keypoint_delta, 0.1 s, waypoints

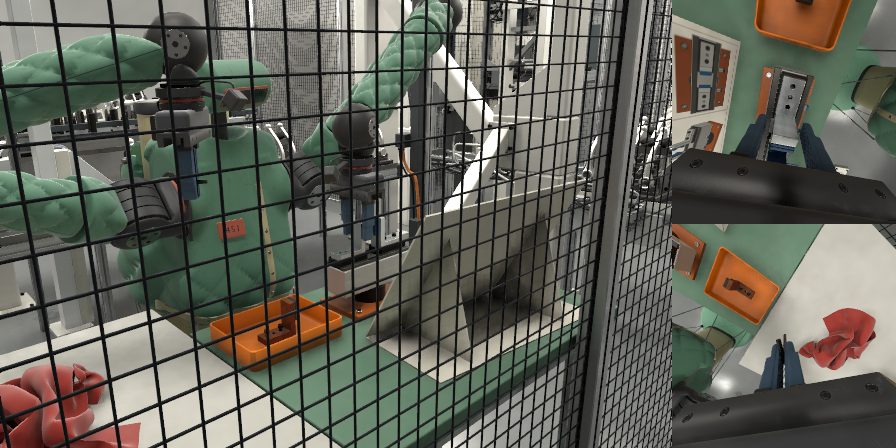R -222 180 826, 0 100 0, -4 0 -100, 4. L 36 327 1081, 1 100 2, -66 0 75, 46. Camera 1310, -1 28 96, 100 2 0

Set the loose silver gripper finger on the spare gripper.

R500499502500499494500499503 L500496502500500500500500500
